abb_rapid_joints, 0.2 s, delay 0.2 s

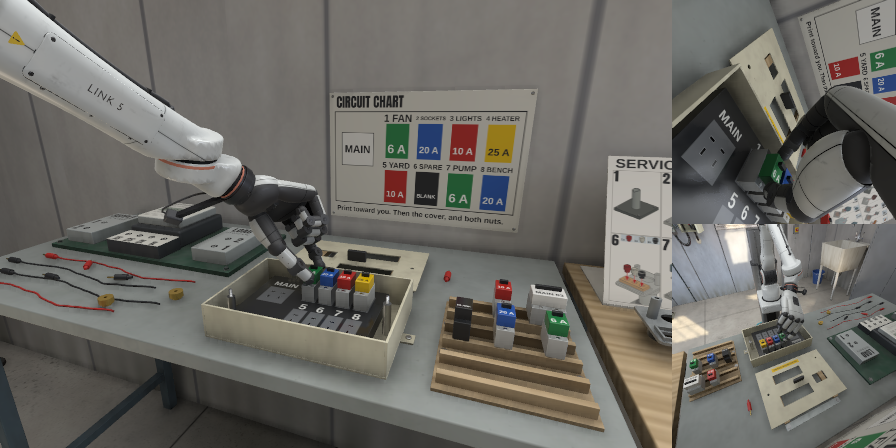R joints -6 3 118 -71 30 28, 650 -55 905, 13 -54 -83, 98 17 4, 20, tips 21 37 176, 21 93 178, 9 64 89, -14 61 80, -31 59 72. Torso joints 372. Base. Camera 108 -402 1189, 84 46 -30, 47 -88 -1
MoveAbsJ [-5.7,3.4,118.4,-71.4,30.3,28.2], vmax, fine, tool0;
g_MoveTo 19.8;
Set_thumb [20.5,37.1,176.4];
Set_index [21.3,92.8,178.2];
Set_middle [9.5,63.7,88.7];
Set_ring [-14.2,60.6,79.7];
Set_little [-30.9,59.2,72.1];
Set_torso [371.9];
Set_base [0.0,0.0,0.0];

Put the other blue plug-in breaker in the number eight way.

MoveAbsJ [1.5,0.7,114.7,-55.4,28.4,7.9], vmax, fine, tool0;
g_MoveTo 32.9;
Set_thumb [21.5,27.0,176.3];
Set_index [21.3,104.8,178.1];
Set_middle [9.5,61.7,98.7];
Set_ring [-14.2,59.6,84.7];
Set_little [-29.9,56.2,80.1];
Set_base [-0.1,0.0,0.0];
